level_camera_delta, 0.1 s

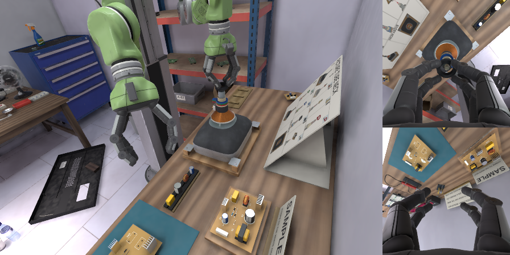R -119 268 297, 16 85 -51, 96 0 29, 60, tips 18 -38 147, 18 38 147, -18 38 147, -18 -38 147. L 65 279 619, 0 100 0, -98 0 -18, 18, tips 19 16 146, 18 -18 146, -18 -17 146, -18 19 147. Base. Camera 557, -8 59 80, 99 13 0

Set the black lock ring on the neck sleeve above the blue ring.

R500500500500500500499t500500500i500500500m500500500r500500500 L500505501500500500485t499487495i500521491m500520491r500478491 B500500500
